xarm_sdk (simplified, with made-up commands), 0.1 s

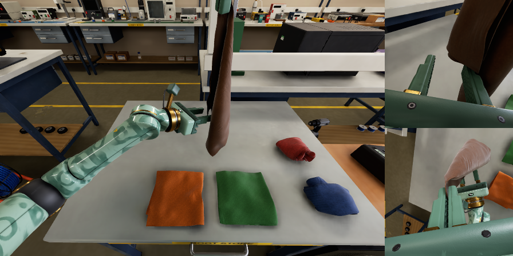R 564 -59 1250, 34 0 -94, -83 -47 -30, 2. L 591 -42 962, 56 -77 -31, -81 -59 -1, 40. Base. Head 0 43. Camera 197 0 1268, 73 0 -68, 0 -100 0
right.set_servo_cartesian([563.9, -58.8, 1250.3, -162.3, -9.3, -63.6])
right.set_gripper_position(15)
left.set_servo_cartesian([591.5, -41.8, 961.9, -178.7, -72.1, -55.3])
left.set_gripper_position(307)
base.move(0.0, 0.0, 0.0)
head.move(0.0, 43.1)

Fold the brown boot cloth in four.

right.set_servo_cartesian([563.8, -58.8, 1250.3, -162.3, -9.3, -63.6])
right.set_gripper_position(0)
left.set_servo_cartesian([591.4, -41.7, 962.0, -178.7, -72.1, -55.3])
base.move(0.0, 0.1, 0.0)
